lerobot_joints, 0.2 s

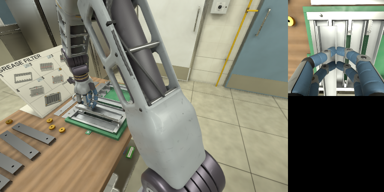R joints 7 29 107 1 44 60, 815 -57 89, 0 2 -100, 39 -92 -2, 0, tips 19 -5 146, 18 7 146, -18 6 145, -18 -6 145. Torso joints 392. Base. Camera 277 126 535, 53 -58 -62, -74 -67 0
{"j1.pos": 6.6, "j2.pos": 29.0, "j3.pos": 107.0, "j4.pos": 1.2, "j5.pos": 44.3, "j6.pos": 59.6, "grip.pos": 0, "thumb_x.pos": 18.7, "thumb_y.pos": -5.1, "thumb_z.pos": 145.6, "index_x.pos": 18.4, "index_y.pos": 6.6, "index_z.pos": 145.5, "middle_x.pos": -18.4, "middle_y.pos": 5.7, "middle_z.pos": 145.5, "ring_x.pos": -18.4, "ring_y.pos": -6.2, "ring_z.pos": 145.5, "t1.pos": 391.6, "forward.pos": 0.0, "left.pos": 0.0, "turn_left.pos": 0.0}

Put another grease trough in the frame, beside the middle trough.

{"j1.pos": 12.1, "j2.pos": 33.0, "j3.pos": 99.7, "j4.pos": 0.8, "j5.pos": 47.5, "j6.pos": 54.4, "grip.pos": 0, "thumb_x.pos": 18.6, "thumb_y.pos": 26.8, "thumb_z.pos": 122.4, "index_x.pos": 18.4, "index_y.pos": -37.3, "index_z.pos": 108.2, "middle_x.pos": -18.4, "middle_y.pos": -37.1, "middle_z.pos": 109.7, "ring_x.pos": -18.4, "ring_y.pos": 36.6, "ring_z.pos": 109.3, "t1.pos": 391.7, "forward.pos": 0.0, "left.pos": -0.1, "turn_left.pos": 0.0}
